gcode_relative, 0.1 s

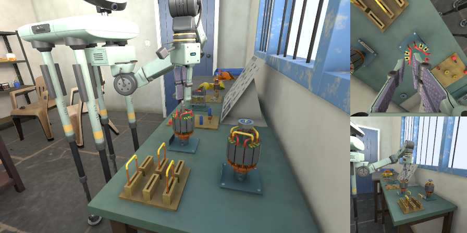R 625 -214 202, -2 2 -100, -81 59 3, 16. Base. Camera 822 -716 341, -40 84 -37, 91 41 -5

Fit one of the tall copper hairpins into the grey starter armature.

G91 G1 X-2.5 Y-21.5 Z0.6 A0.0 B0.0 C5.7 S18.0
